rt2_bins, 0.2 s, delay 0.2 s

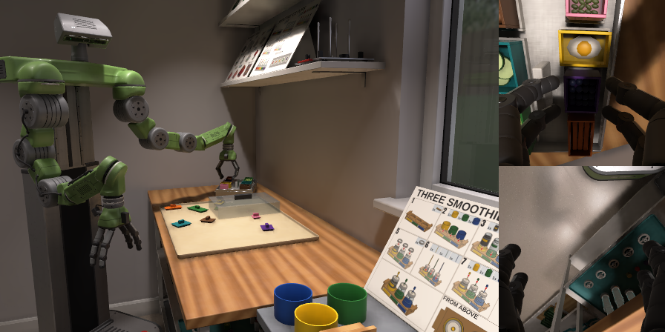R 399 -228 38, 0 0 -100, 0 100 0, 126, tips 18 -74 147, 18 74 147, -18 74 147, -18 -74 147. L 217 759 89, -4 0 -100, -93 -36 3, 48, tips 19 32 147, 18 -32 147, -18 -32 147, -18 32 146. Base. Camera 1261 -1030 480, -45 88 -16, 89 45 -1

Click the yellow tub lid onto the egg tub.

0 128 128 128 128 128 128 0 128 128 128 128 128 128 128 128 128 128 128 128 142 92 129 135 130 122 156 128 128 128 128 128 128 128 128 128 128 128 128 128 128 128
